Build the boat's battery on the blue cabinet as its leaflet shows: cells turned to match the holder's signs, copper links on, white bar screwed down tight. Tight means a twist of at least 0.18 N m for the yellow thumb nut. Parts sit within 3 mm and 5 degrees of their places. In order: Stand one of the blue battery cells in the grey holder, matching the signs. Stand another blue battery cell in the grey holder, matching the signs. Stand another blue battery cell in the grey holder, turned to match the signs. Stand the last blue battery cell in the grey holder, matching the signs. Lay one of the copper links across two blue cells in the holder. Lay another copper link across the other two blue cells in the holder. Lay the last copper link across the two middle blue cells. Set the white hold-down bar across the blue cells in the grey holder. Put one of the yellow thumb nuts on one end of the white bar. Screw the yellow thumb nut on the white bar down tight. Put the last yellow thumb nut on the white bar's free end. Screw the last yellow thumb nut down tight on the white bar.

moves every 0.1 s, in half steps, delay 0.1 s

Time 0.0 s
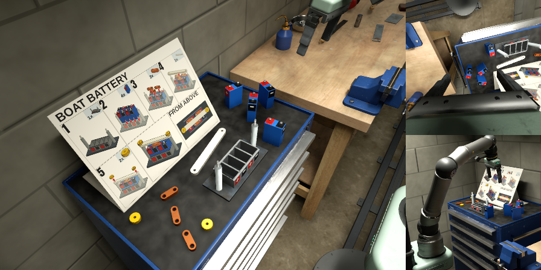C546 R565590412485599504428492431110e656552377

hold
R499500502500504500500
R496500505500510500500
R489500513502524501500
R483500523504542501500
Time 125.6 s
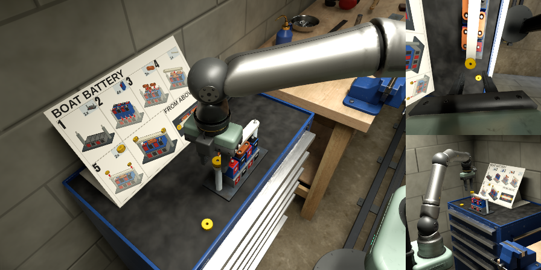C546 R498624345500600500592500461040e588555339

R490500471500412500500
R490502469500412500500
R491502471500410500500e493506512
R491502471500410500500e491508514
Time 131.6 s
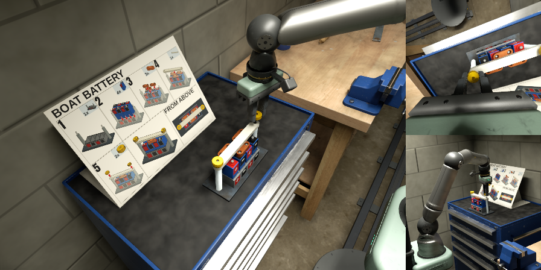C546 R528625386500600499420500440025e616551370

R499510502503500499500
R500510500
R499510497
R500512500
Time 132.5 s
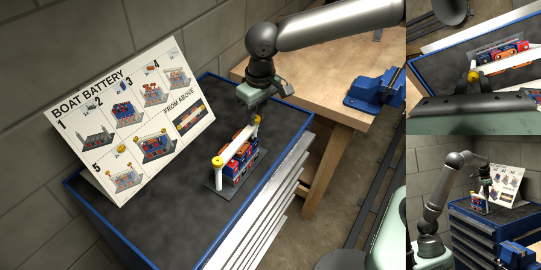C546 R528629386501600501420501440025e615552371

R499502497499598502500
R499502497499616502500
R499502497497618501500
R501502498497618501500
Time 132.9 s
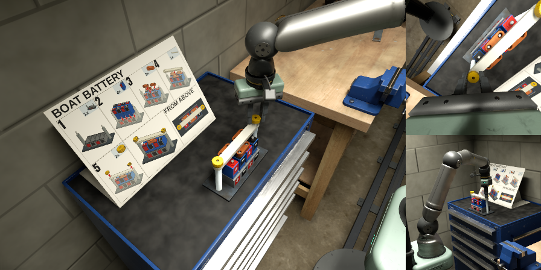C546 R528629386500600500400500494025e614550367

R501502498499618502500
R501502498500618500500
R501502498500618500500
R501502498500618500500
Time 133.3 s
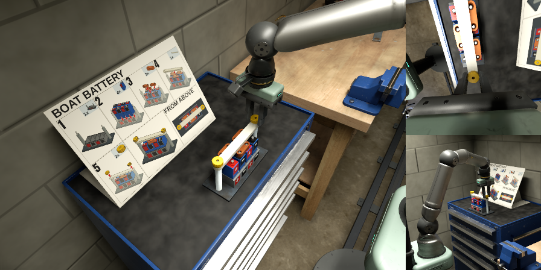C546 R528629386500600500442500582025e612548360

R501502498500618500500
R501502498499616502500
R501502498499616502500
R501502498497618501500
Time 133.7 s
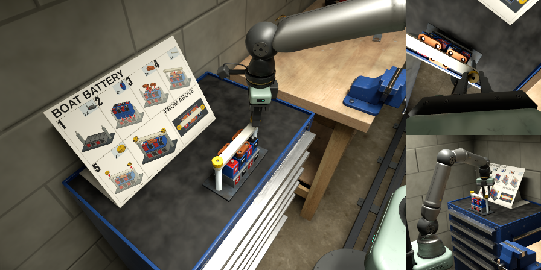C546 R527629386499600500517500599025e611548357

R501502498498618499500
R501502498497618501500
R501502498497618501500e498498493
R501502496497618501500
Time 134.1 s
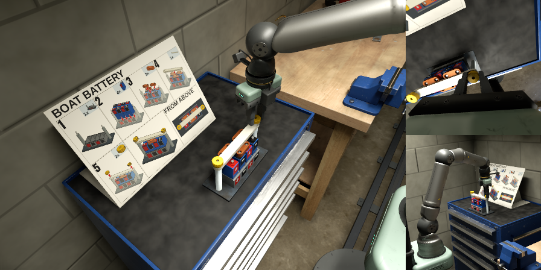C546 R528629386499600501588500548025e609547354

R501502496497618501500
R501502496497616501500
R501502496497616501500
R501502496500618500500
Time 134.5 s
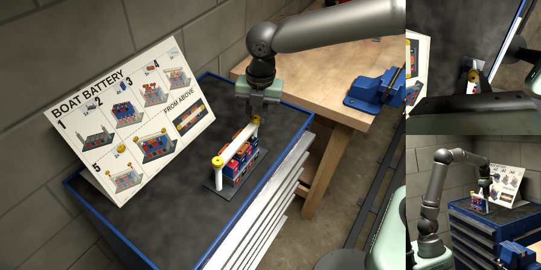C546 R528629386500600500592500462025e609547352

R500502496500618500500
R499502497497618501500
R499502497497608501510
R499502497500566500500
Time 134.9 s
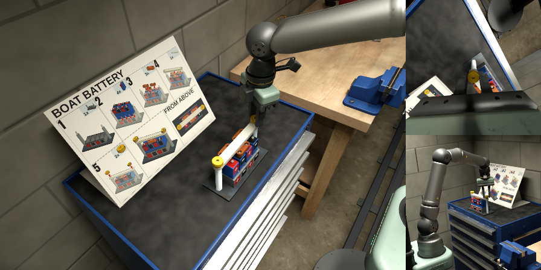C546 R528629386500600500527500404025e607547349

R501500498500524500500
hold
R500500500500492500500
R500502500500450500500
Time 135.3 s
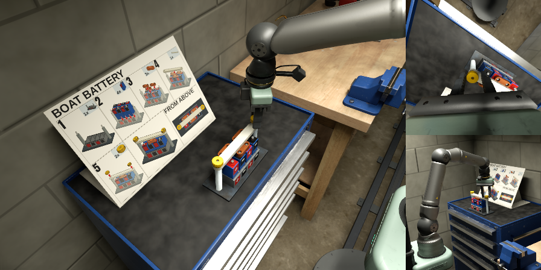C546 R528629386500600500497500400035e607547348

R499500502500404500500
R501500503500386500500
R500500500500384500500
R500500500500384500500e509502516
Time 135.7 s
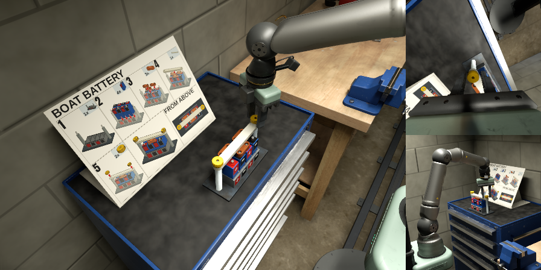C546 R528630386500600500554500416035e608547350

R500500500500382500500
R499500502502382501500
R498500499502384501500
R500500500501384498500
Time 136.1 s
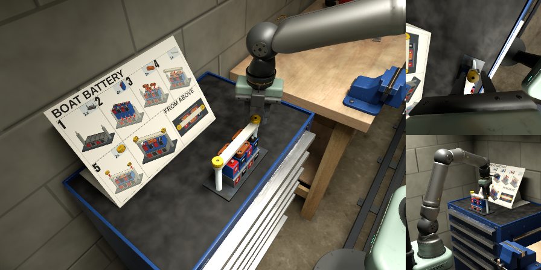C546 R528630386499600500600501490035e609547353

R502500501501384498500
R500500500500384500500
R500500500500382500500
R500500500500382500500
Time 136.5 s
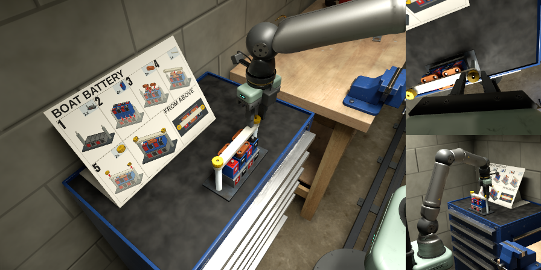C546 R528630386500600500562500579035e610548356

R500500500500384500500e508502520
R500500500502384501500
R499502502502384501500
R501500498501384498500
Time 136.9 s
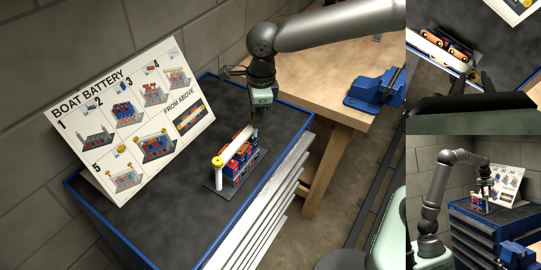C546 R528630386499600500488500599035e612548359

R500500500501382498500
R500500500500384500500
R500500500500384500500e510508525
R500500500500382500500
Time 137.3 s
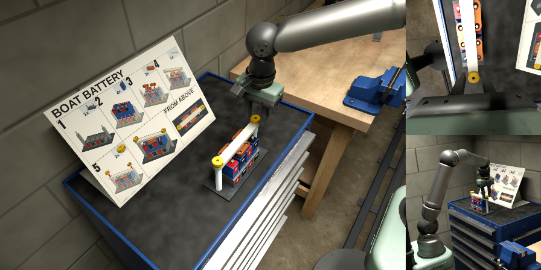C546 R528630386500600500410500543035e613550364

R500500500502382501500
R501500498502384501500
R500500500500392500500
R499500502500434500500
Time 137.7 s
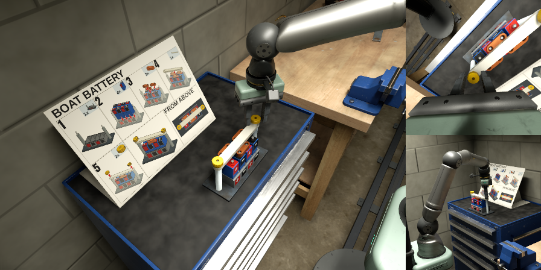C546 R528630386500600500406500466035e615551368

R500500500500478500500
R499500497500496500500
hold
R500500500500500500465
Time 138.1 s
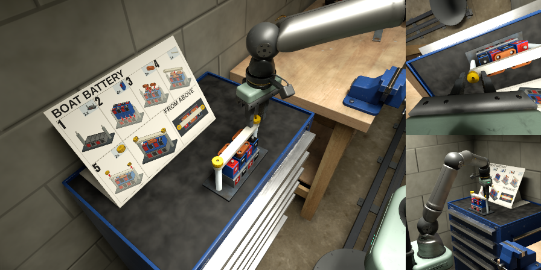C546 R528630386499600500420500440035e615552370

hold
hold
hold
R499500497500508500500
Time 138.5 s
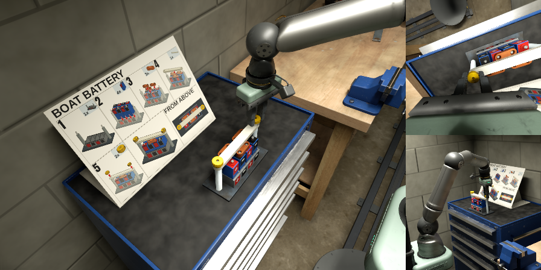C546 R528630386500600500420500440025e615552370

R499500497500550500500
R499500497500596500500
R499500497498614499500
R499500497497618501500
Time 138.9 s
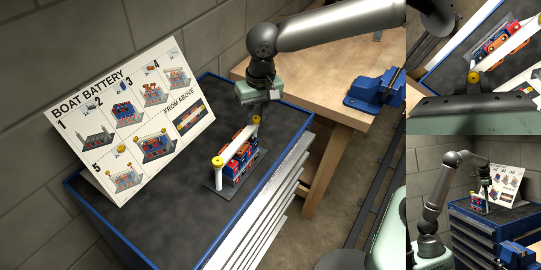C546 R528630386500600500401500484025e614551367

R499500497499620502500
R501500498500618500500
R501500498500618500500
R501500498499618502500
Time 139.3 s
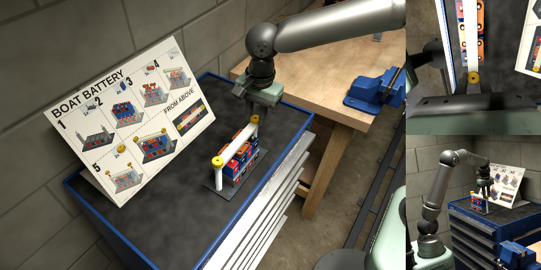C546 R528630386500600500426500567025e612549362

R501500498499618502500e496496488
R501500498500618500500
R501500498498618499500
R501500498497618501500
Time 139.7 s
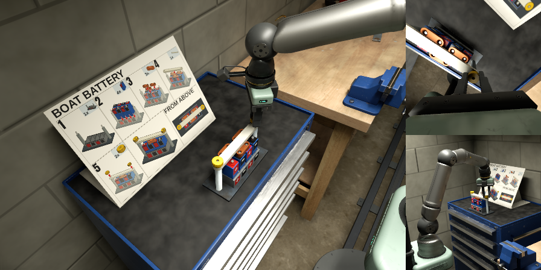C546 R527630386500600500506500600025e611548359

R501500498499618502500
R501500498498618499500
R501500498498618499500
R501500498499620502500
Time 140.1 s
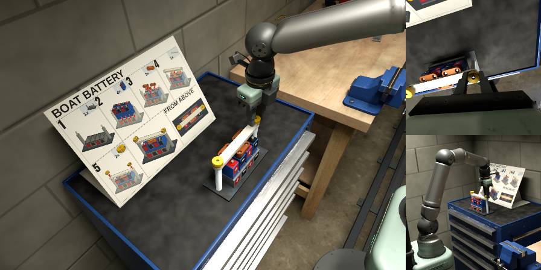C546 R528630386500600500588500548025e609548355

R501500498499618502500
R501500498499618502500
R499500497499618502500
R499500497499618502500
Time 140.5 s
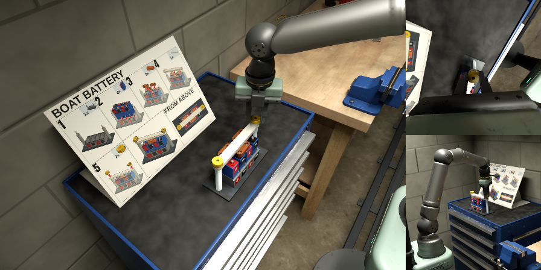C546 R528630386500600501596500472025e608547352

R499500497499618502500
R499500497499618502500
R499500497499618502500
R499500497499610502510
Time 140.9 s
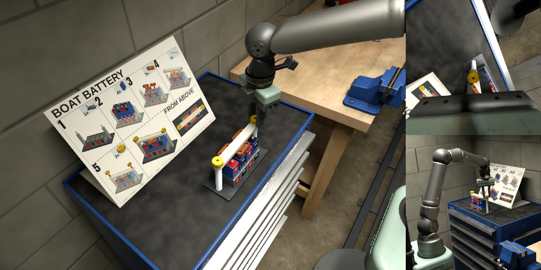C546 R528630386501600500538500407025e607547350

R499500497499570502500
hold
hold
R499502502500492500500
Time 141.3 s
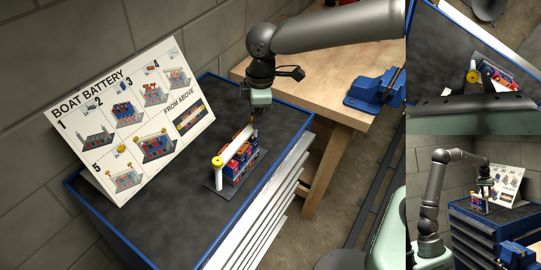C546 R528630386500600500497500400035e606547348

R500500500502452501500e507500511
R500500500502406501500
R502500501500386500500
R500500500501384498500
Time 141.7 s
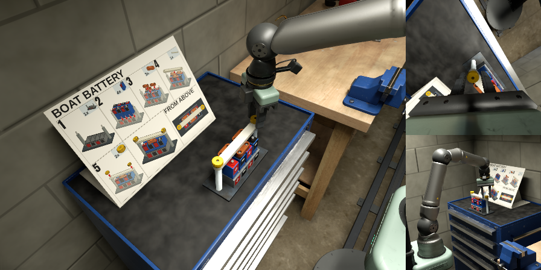C546 R528630386499600500544501410035e608547350

R499500502500384500500
R500500500500382500500
R500500500500384500500
R498500499500384500500
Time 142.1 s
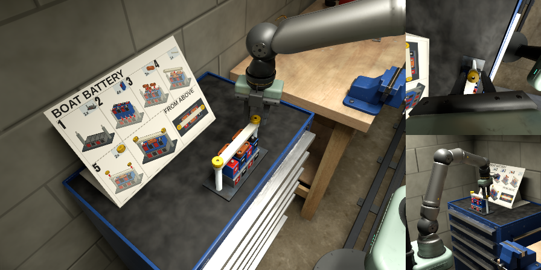C546 R528630386500600500597500478035e609547352

R500500500500382500500
R500500500503382499500
R500498500502384501500
R500500500500384500500
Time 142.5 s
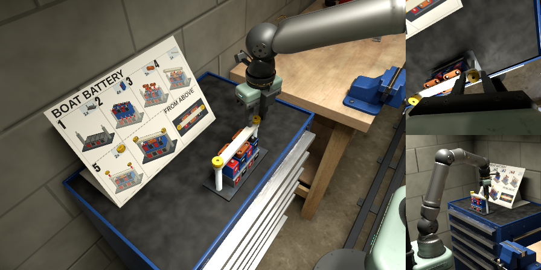C546 R528630386500600500578500562035e609548354

R500500500501384498500
R499500497501384498500e508504520
R501500498500384500500
R502500501500382500500
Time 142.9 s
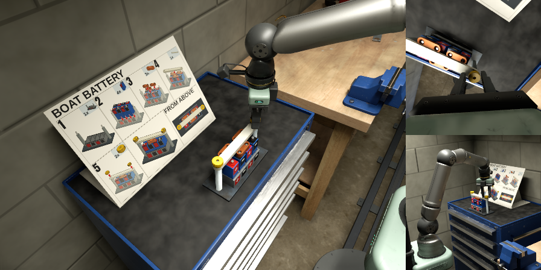C546 R527630386500600500501500600035e611548358

R500500500500382500500
R500500500500384500500
R500500500502384501500
R500500500502382501500
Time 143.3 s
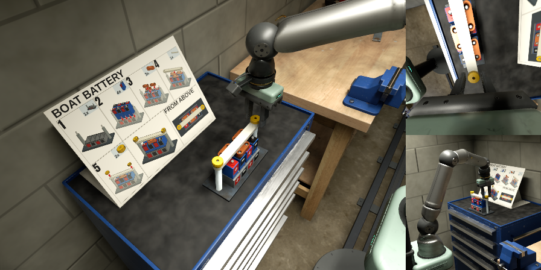C546 R528630386500600500423500563035e612549362

R500500500501382498500e509508529
R500500500501384498500
R500500500500384500500
R500500500500392500500
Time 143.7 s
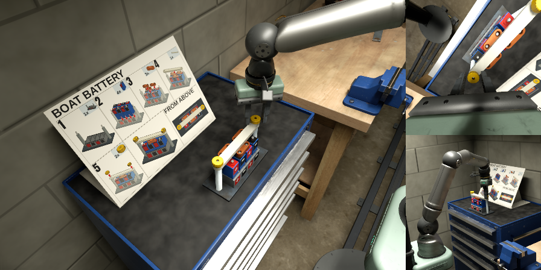C546 R528630386500600500402500479035e614550367

R501500503500432500500
hold
hold
hold
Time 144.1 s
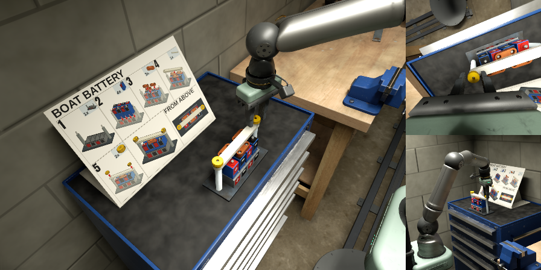C546 R528630386500600500419500441035e615552371

R500500500500500500465
hold
hold
hold
R500500500500508500500
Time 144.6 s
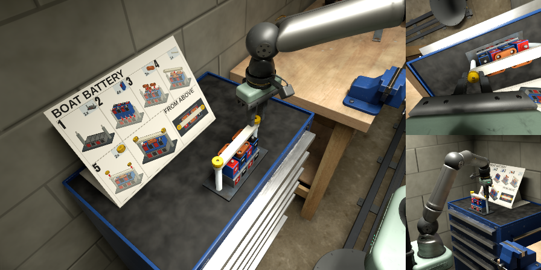C546 R528630386500600500419500441026e615552371

R498500499500550500500
R499500497500594500500
R500500500500614500500
R500500500499616502500
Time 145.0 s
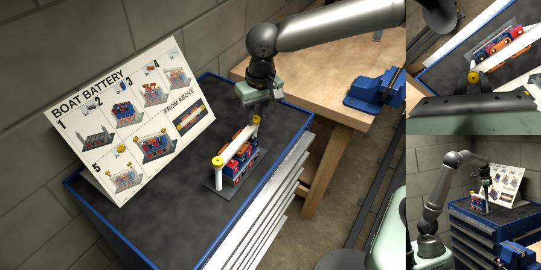C546 R528630386500600500401500486026e614550366

R500500500499616502500
R501500498499618502500
R501500498500618500500
R501500498500616500500
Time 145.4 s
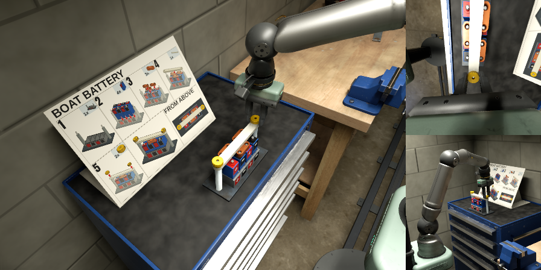C546 R528630386500600500420500560026e612549362

R501500498500616500500
R501500498499618502500
R501500498499618502500
R501500498498616499500
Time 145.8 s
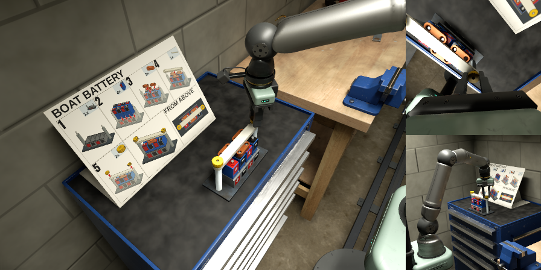C546 R527630386500600500497500600026e611548358

R501500498498616499500
R501500498497618501500
R501500496499618502500e498498493
R501500496499616502500
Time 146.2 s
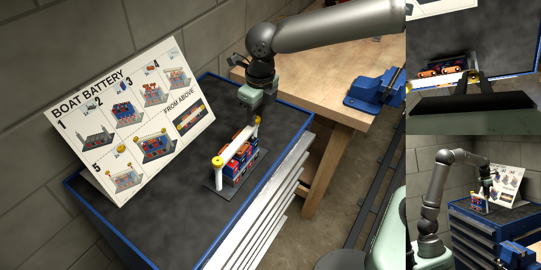C546 R528630386500600500576500564026e609548355

R501500496497616501500
R501500496497616501500
R501500496497616501500
R499500497499618502500
